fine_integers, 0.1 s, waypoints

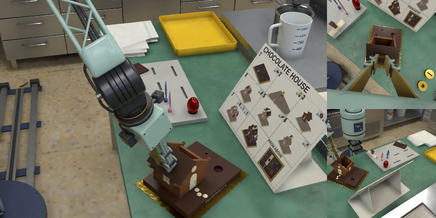R 688 -499 145, 33 20 -92, 52 -85 0, 25. Camera 512 -1253 909, 18 78 -61, 97 -23 0
68839,-49857,14518,-28689,-8042,-5803,2485

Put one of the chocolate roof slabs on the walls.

69031,-49688,14147,-28680,-8021,-5684,1946
